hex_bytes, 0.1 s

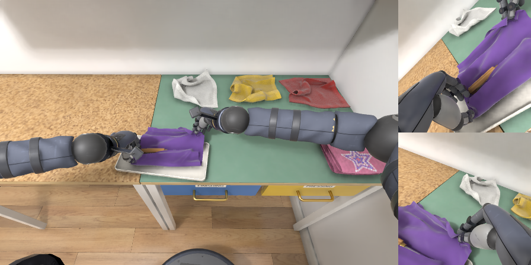R -8 537 432, -41 91 0, -8 -3 100, 0, tips 14 44 125, 22 54 127, 4 53 127, -13 47 122, -27 49 109. L -223 567 348, 0 100 1, -15 1 -99, 26, tips 14 -26 124, 21 -67 126, 4 -67 125, -12 -68 121, -28 -70 110. Base. Head 5 52. Camera 1401, 0 79 62, 100 0 0

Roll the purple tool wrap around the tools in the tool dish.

800800800800800800FFF8008008008008008008008008008008008008008008007F480880B7AC80D800BAA800800800800800800800800800800800800800800800800800800800800
